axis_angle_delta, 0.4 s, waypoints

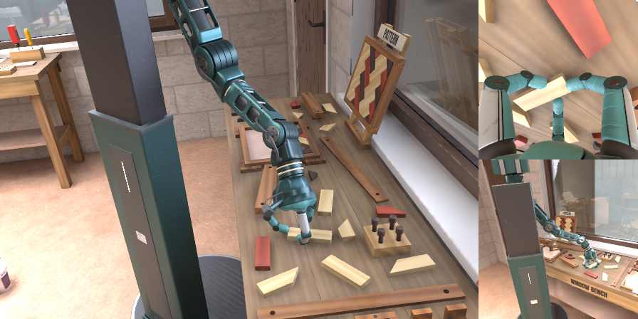R -40 -470 810, 0 0 -100, 55 84 0, 35, tips 0 -29 137, 20 11 135, -22 13 137. Base. Camera -709 -963 1479, 63 61 -48, 66 -75 -10

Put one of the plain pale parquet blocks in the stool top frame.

position: 1.6 2.0 4.1; rotation: 0.16 -0.16 -0.97 0.8; gripper: 2.0; thumb: 0.0 0.3 -0.1; index: -0.1 0.0 0.0; middle: 0.4 -0.3 -0.2
base: 0.0 0.0 0.0
